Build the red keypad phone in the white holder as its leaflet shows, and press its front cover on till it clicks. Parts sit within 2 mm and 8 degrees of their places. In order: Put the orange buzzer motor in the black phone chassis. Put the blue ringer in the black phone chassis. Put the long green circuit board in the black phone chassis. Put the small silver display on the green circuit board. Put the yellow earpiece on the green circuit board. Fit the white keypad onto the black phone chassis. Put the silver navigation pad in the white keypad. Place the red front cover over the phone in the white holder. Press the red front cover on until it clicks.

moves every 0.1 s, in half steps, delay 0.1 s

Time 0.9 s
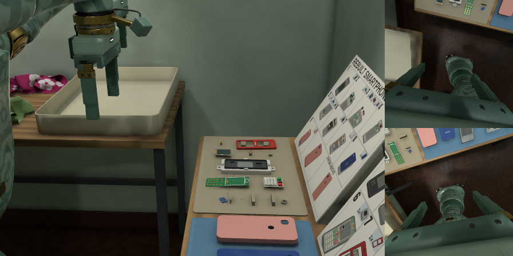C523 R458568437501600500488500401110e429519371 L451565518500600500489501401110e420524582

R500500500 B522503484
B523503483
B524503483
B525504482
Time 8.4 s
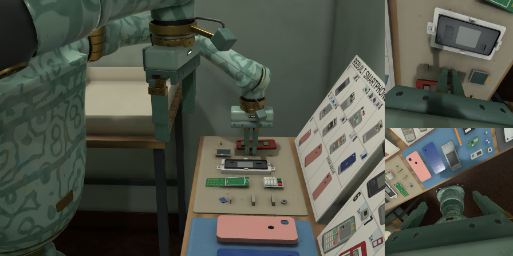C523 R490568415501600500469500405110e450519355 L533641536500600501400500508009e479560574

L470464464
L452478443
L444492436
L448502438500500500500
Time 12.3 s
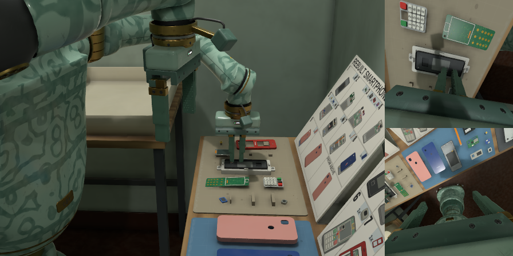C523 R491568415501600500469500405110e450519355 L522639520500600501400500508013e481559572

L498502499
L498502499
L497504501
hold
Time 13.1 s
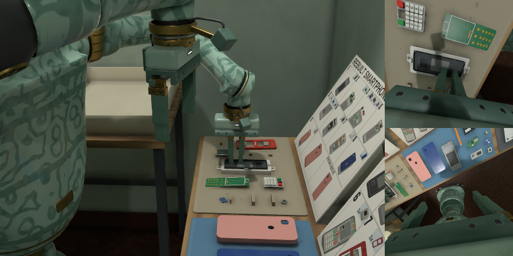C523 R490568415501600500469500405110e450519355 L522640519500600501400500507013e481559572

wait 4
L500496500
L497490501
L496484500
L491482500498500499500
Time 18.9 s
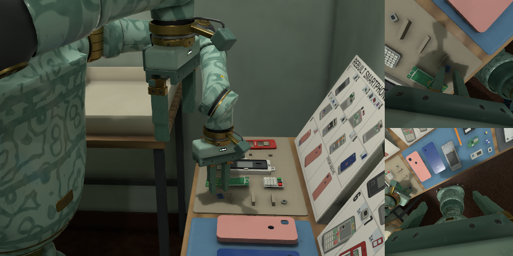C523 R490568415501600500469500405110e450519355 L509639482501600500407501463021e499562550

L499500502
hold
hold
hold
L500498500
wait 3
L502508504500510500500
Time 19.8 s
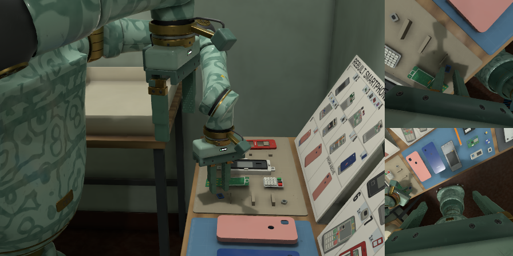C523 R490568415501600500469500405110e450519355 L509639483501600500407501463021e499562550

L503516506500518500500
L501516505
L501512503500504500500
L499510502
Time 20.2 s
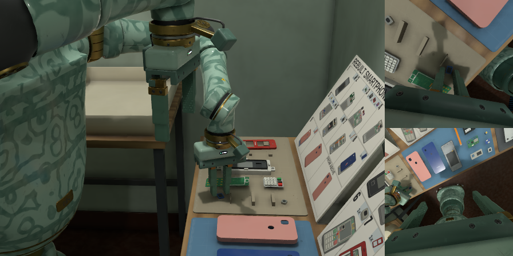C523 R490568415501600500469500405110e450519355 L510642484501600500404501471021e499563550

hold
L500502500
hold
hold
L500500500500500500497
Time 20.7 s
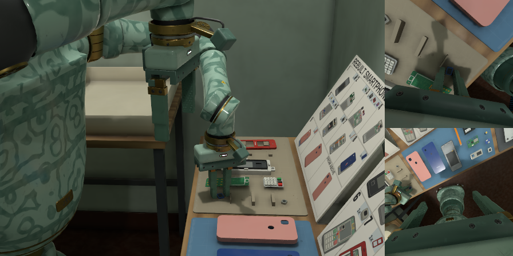C523 R490568415501600500469500405110e450519355 L510643484500600500404500471021e499564550

hold
L500500500500500500497
hold
L498500499500500500497
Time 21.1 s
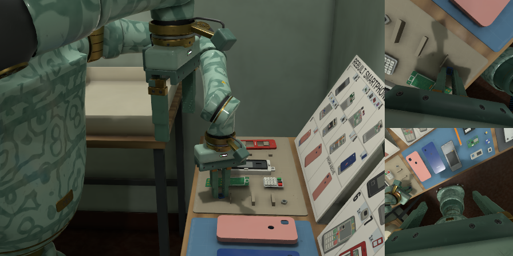C523 R490568415501600500469500405110e450519355 L510643484500600501404501471014e499564550

hold
hold
L500500500500500500496
L500500500500500500509
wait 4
L501478503500502500500
L505456507500506500500
L523450532500514500500
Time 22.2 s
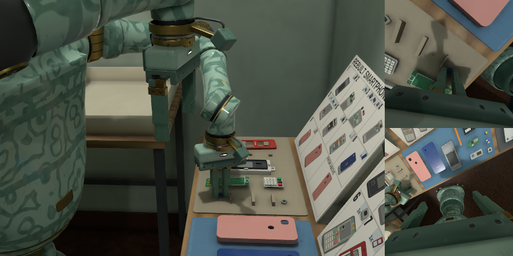C523 R491568415501600500469500405110e450519355 L510642484500600501404500472014e499563550

L543460554501520498500
L554478570500520500500
L559492575500522500500
L560500576501522498500
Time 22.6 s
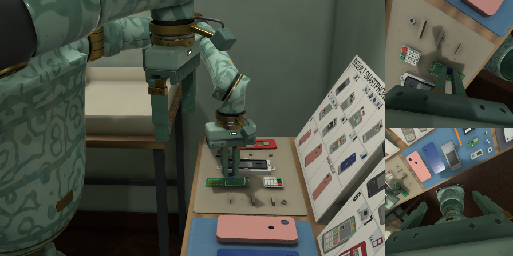C523 R490568415501600500469500405110e450519355 L518633494501600500401501484014e494559558

L560500576501522498500
L557504574501520498500
L552508566501518498500
L536518546501514498500
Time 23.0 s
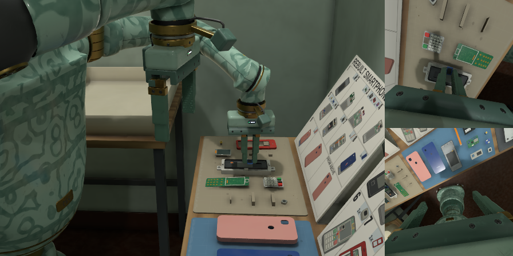C523 R490568415501600500469500405110e450519355 L531634510500600500400500500014e489559565

L518524524501510498500
L507518508
hold
hold
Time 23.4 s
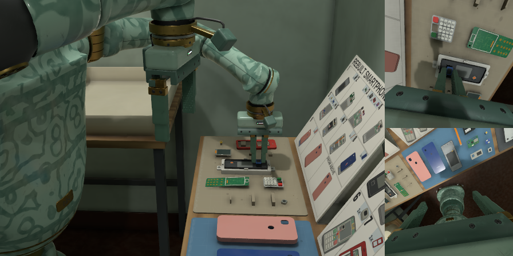C523 R490568415501600500469500405110e450519355 L537638517501600501400501508014e488561565

hold
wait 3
L500504500e504494498
L500508500
L500508500
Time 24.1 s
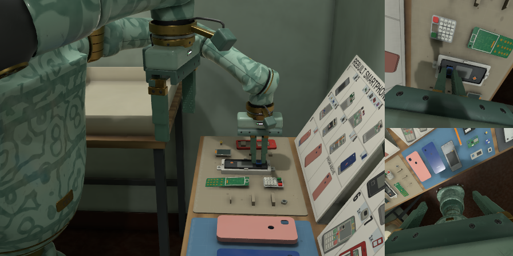C523 R490568415501600500469500405110e450519355 L536638517501600501400501508014e489561565

L499506502
L499504502
hold
hold
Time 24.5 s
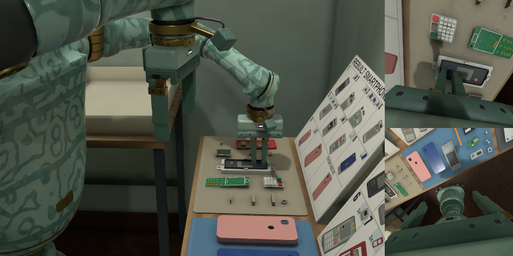C523 R490568415501600500469500405110e450519355 L537640517501600501400501508014e489561565

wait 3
L500500500500500500510
L500500500500500500503
L500496500
L500490500
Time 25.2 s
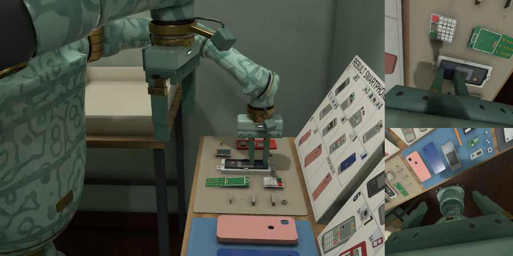C523 R490568415501600500469500405110e450519355 L536640517501600501400501508022e489561565

L500482500
L497480501
L497486501
L500494500
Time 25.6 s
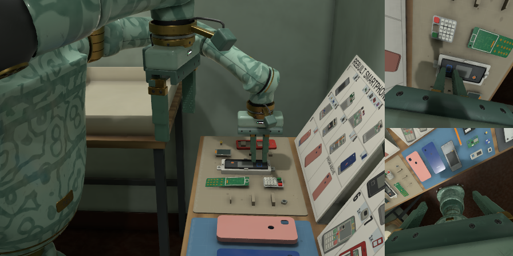C523 R490568415501600500469500405110e450519355 L537637517501600501400501508017e488560565

hold
L500498500
hold
L496494495500488500532
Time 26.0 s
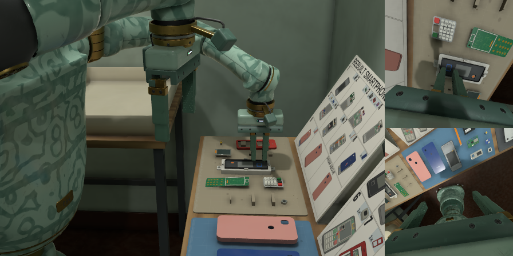C523 R490568415501600500469500405110e450519355 L537636517501600501400501508017e488560565

L488488489499470497500
L480486479499454497500
L475492474499442497500
L474496473499438497500
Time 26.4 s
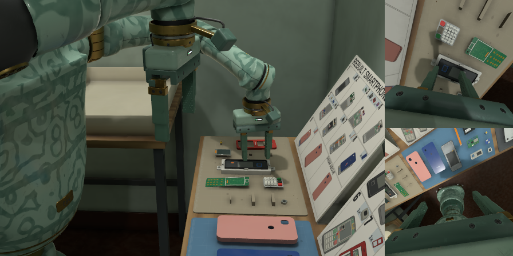C523 R490568415501600500469500405110e450519355 L534634514503600501402503482049e488559566

L473498471498438496500
L473498471497438498500
L472500473497436498500
L472500473497436498500
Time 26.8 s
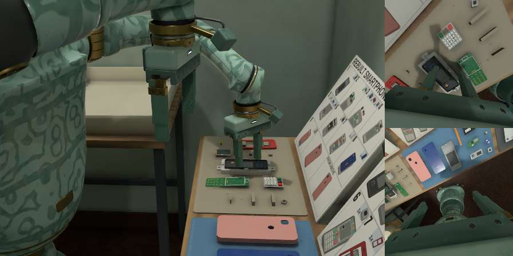C523 R490568415501600500469500405110e450519355 L528634508505600501420505440049e489558565

L473500471495438497500
L473500471495438497500
L473502471495436497500e511492488
L475506474497440498500
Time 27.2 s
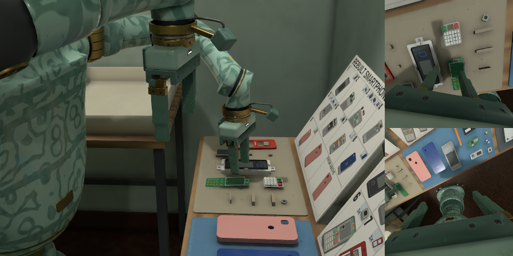C523 R490568415501600500469500405110e450519355 L522634501508600500457504410049e490558564

L480510479497448498500
L486512485497462498500
hold
hold
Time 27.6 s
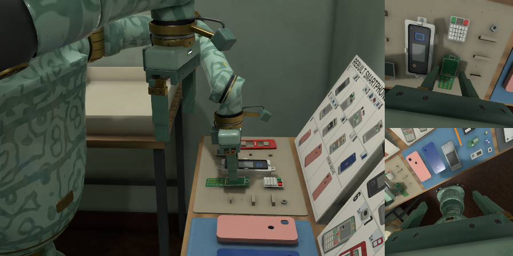C523 R490568415501600500469500405110e450519355 L519636497509600501489502401049e492558561

hold
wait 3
L500510500
L500520500499500502500
L500522500
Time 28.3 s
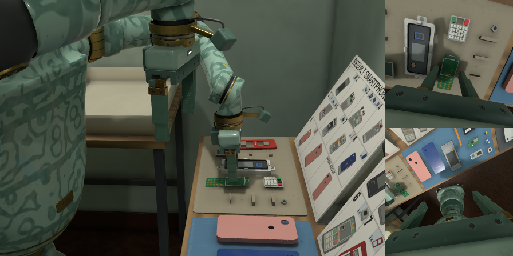C523 R490568415501600500469500405110e450519355 L519637497509600500489501401049e492558561

L500516500500500500500
L500510500
L500506500
hold
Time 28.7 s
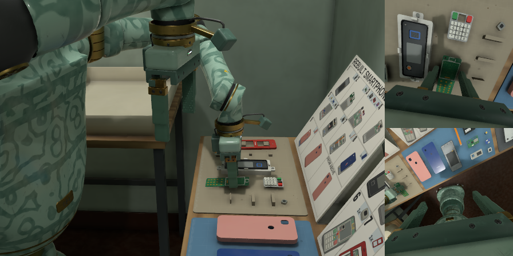C523 R490568415501600500469500405110e450519355 L519641497508600500489501401049e493560560

hold
hold
L500498500500500500497
hold
L500500500500500500497
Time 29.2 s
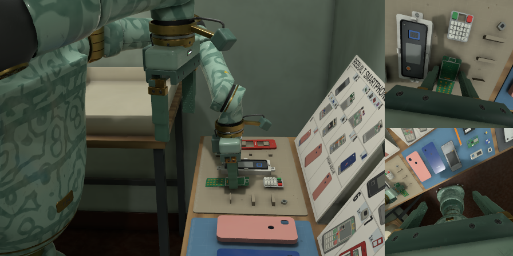C523 R490568415501600500469500405110e450519355 L519642497508600500489501401048e493560560

L497500501500500500497
L497498501500500500497
L500498500500500500497
hold
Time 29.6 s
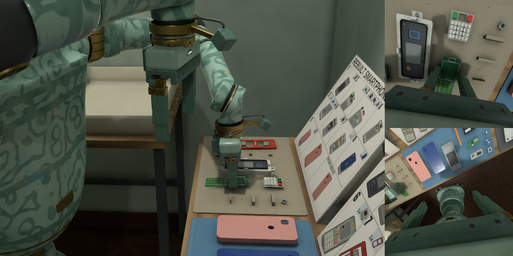C523 R490568415501600500469500405110e450519355 L519642497508600500489501401043e493560560

L498500499500500500497
hold
L497498501500500500497
hold
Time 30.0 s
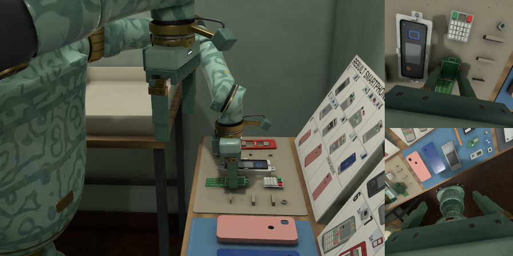C523 R490568415501600500469500405110e450519355 L519642497508600500489501401042e493560560

hold
L500500500
L501488503
L503464506
L515454522501498503500
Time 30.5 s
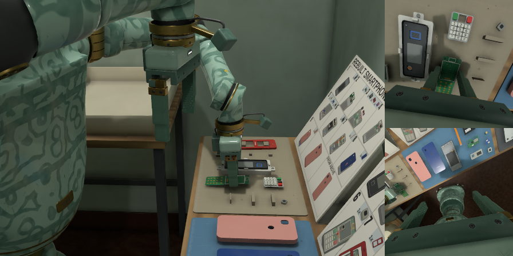C523 R491568415501600500469500405110e450519355 L519640498508600500489501401042e493560560

L534464549501496507500
L549480567500496509500
L552494574501498507500
L543508561501498505500
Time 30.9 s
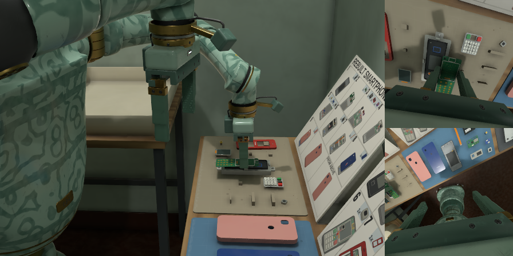C523 R490568415501600500469500405110e450519355 L527633509503600500491501400042e489557565

L528520539502498504500
L512522519501498503500
L503512506
hold
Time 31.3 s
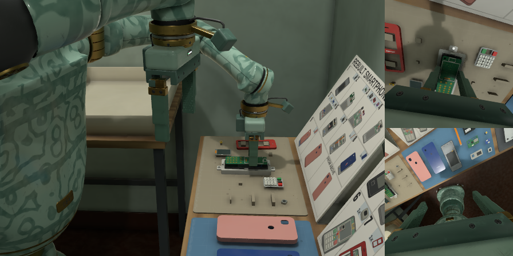C523 R491568415501600500469500405110e450519355 L533637516500600501492501400042e488558566

L498498499501500498500
hold
hold
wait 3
L500504500
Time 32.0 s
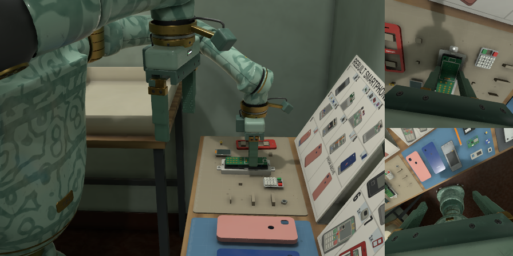C523 R490568415501600500469500405110e450519355 L533637516501600502492502400042e488558566

L500510500
L498510499
L497506501
hold
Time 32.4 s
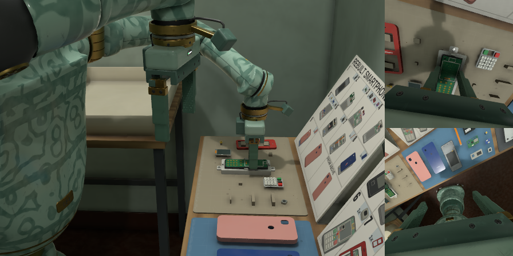C523 R490568415501600500469500405110e450519355 L533639516501600502493502400042e488559566

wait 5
L499498502
L499496502
L500498500
L500502500
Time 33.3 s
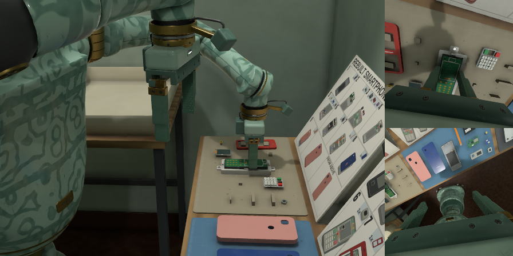C523 R490568415501600500469500405110e450519355 L532639516500600502492502400042e488559566

hold
hold
hold
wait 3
L500502500502500501511
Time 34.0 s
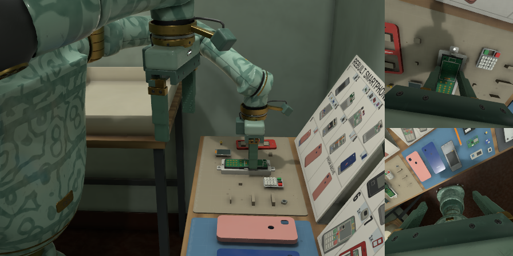C523 R490568415501600500469500405110e450519355 L533639516501600501492501400042e488559566

hold
hold
hold
L498494499
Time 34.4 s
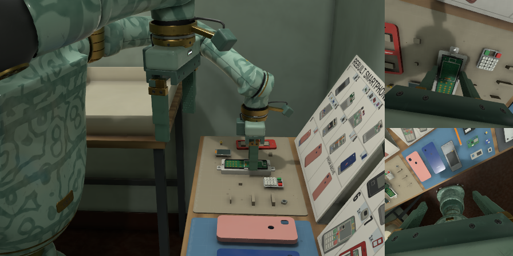C523 R491568415501600500469500405110e450519355 L533639516500600502492502400053e488559566

L498486499
L500482500
L499482502
L497486501
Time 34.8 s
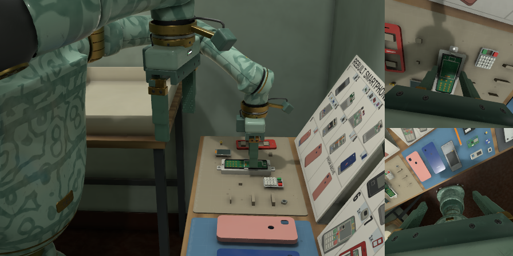C523 R490568415501600500469500405110e450519355 L533637516500600502492502400053e488558566

hold
hold
hold
L487494515500502500490
L471488534
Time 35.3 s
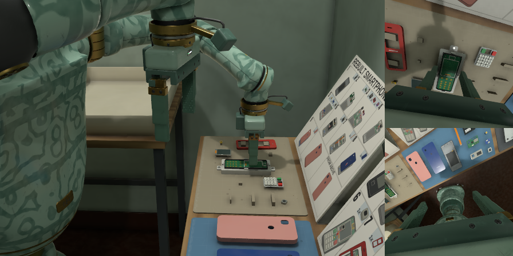C523 R490568415501600500469500405110e450519355 L532636516500600502493502400053e488558566

L455490555498500499500
L444496567
L440502569
L445504565499500502500
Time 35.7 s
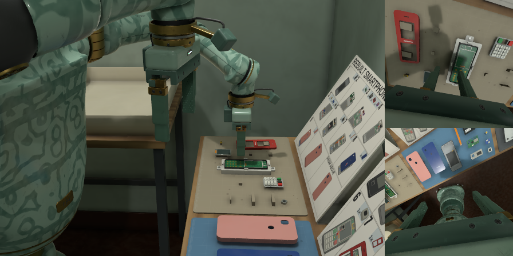C523 R490568415501600500469500405110e450519355 L524634527501600501492501400043e477557576

L458510550
L472514533
L485510514
hold
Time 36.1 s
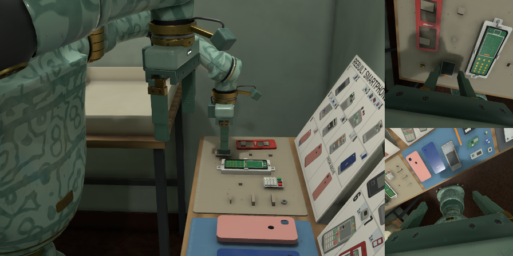C523 R490568415501600500469500405110e450519355 L515636537500600501492501400043e465556583

hold
hold
hold
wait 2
L500508500
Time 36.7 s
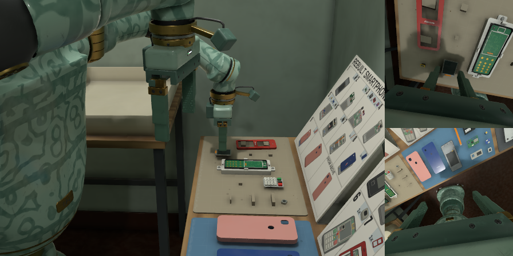C523 R490568415501600500469500405110e450519355 L514636538500600501492501400043e465556583

L501518498
L498520499
L498516499
L500510500
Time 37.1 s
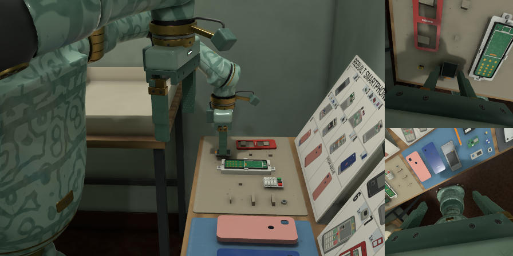C523 R491568415501600500469500405110e450519355 L514640538500600501492501400043e466557583

L500506500
hold
hold
hold
L498500499500498500497
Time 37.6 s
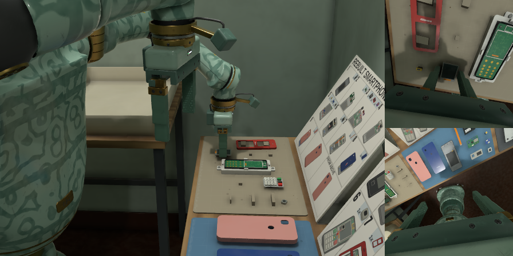C523 R490568415501600500469500405110e450519355 L514641538500600501492501400043e466557582

L498500499500498500496
hold
L499498502500500500497
hold
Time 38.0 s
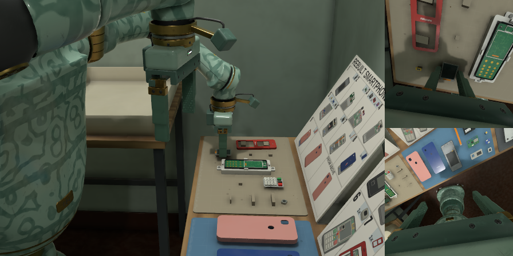C523 R490568415501600500469500405110e450519355 L514641538500600501493501400036e467557582

L500500500500500500497
hold
hold
L500498500500500500496
L500498500500500500509
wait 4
L504476493
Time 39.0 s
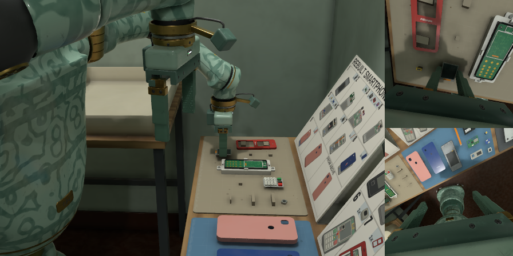C523 R490568415501600500469500405110e450519355 L514641538500600501493501400036e467557582

L515456481
L536462456
L557480431e573494456
L568492421503502499500
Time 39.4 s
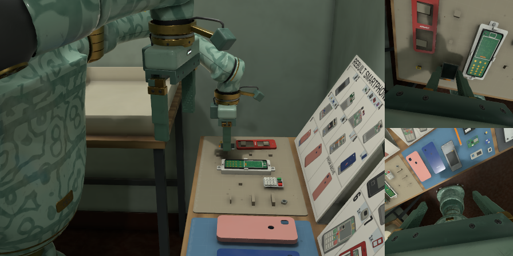C523 R490568415501600500469500405110e450519355 L518635533500600501493501400036e470557580

L566500425
L546512443
L528518463
L512514484
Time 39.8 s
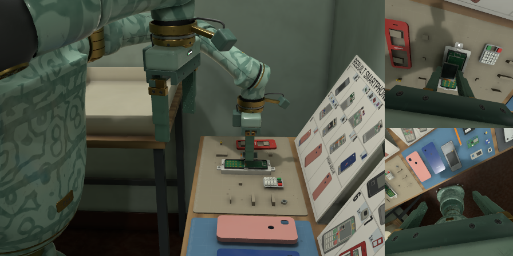C523 R491568415501600500469500405110e450519355 L531635518499600502492502400036e487557568

hold
L500500500
hold
hold
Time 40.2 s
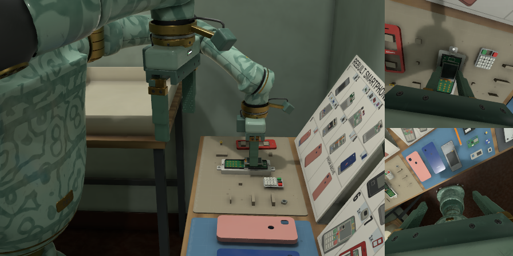C523 R490568415501600500469500405110e450519355 L533637516500600502492502400036e488558566

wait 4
L499504502
L499508502
L498508499
L498506499
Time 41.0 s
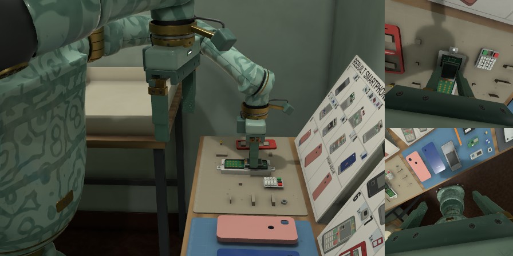C523 R490568415501600500469500405110e450519355 L533638516500600502492502400036e489558565

hold
hold
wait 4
L499502502500498500510
L499502502500498500504
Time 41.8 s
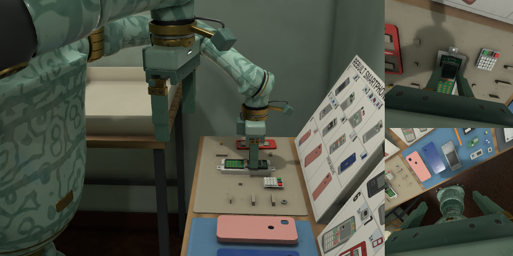C523 R490568415501600500469500405110e450519355 L533639516500600502492502400036e489559565

L500498500500500500500
L500488500
L500482500
L498480499
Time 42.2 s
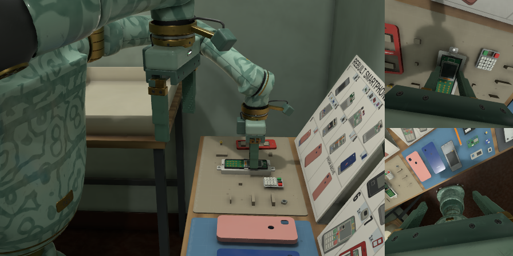C523 R491568415501600500469500405110e450519355 L533638516500600502493502400040e488558566

L498486499
hold
hold
L500498500
hold
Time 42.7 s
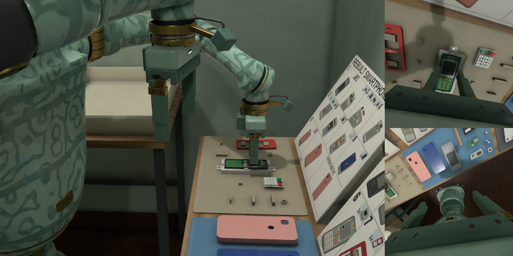C523 R490568415501600500469500405110e450519355 L533636516500600502493502400040e488557566

L499500493
L497504480
L496506475
L496506475497500501500
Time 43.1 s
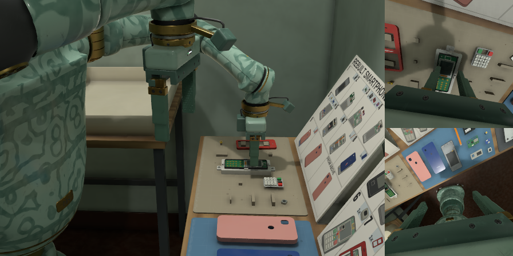C523 R490568415501600500469500405110e450519355 L533636513500600502493502400040e489558565

L497506482
L498506492
L499506497
L500504500
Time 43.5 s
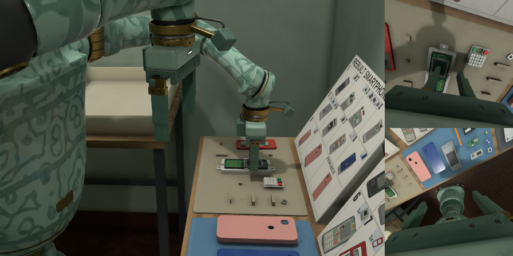C523 R490568415501600500469500405110e450519355 L532638510500600501493501400040e491558563

L500502500
L500502500
L500502500
L499502502
